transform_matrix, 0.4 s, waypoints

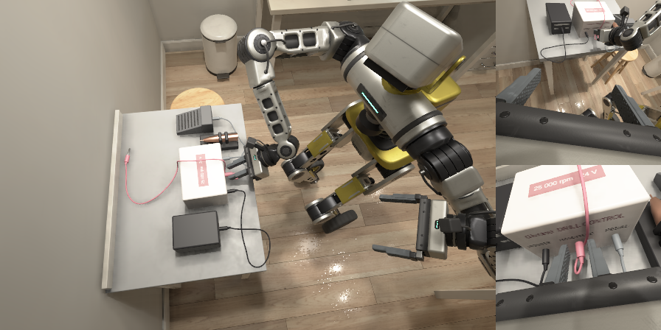R 501 -62 60, 79 -21 -58, -26 -97 0, 28. L 271 284 279, 57 -55 -61, -68 -73 2, 110. Base. Camera 630 281 903, -20 -37 -91, -91 42 3
right matrix: 0.556 -0.262 0.789 0.501 -0.153 -0.965 -0.212 -0.062 0.817 -0.002 -0.576 0.060; gripper: 0.028
left matrix: 0.459 -0.684 0.566 0.271 -0.407 -0.729 -0.550 0.284 0.789 0.022 -0.614 0.279; gripper: 0.110
base: 0.000 0.000 0.000

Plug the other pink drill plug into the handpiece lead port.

right matrix: 0.556 -0.263 0.789 0.493 -0.153 -0.965 -0.214 -0.061 0.817 -0.002 -0.577 0.102
left matrix: 0.459 -0.684 0.567 0.271 -0.407 -0.729 -0.550 0.284 0.789 0.022 -0.613 0.279
